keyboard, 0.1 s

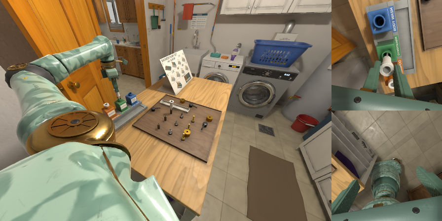R 354 228 22, 0 100 0, 57 0 -82, 110. L -285 304 570, -1 100 0, 51 1 -86, 25. Base. Head 55 39. Camera 489, 0 63 78, 100 0 0

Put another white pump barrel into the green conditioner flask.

L> f7 x3
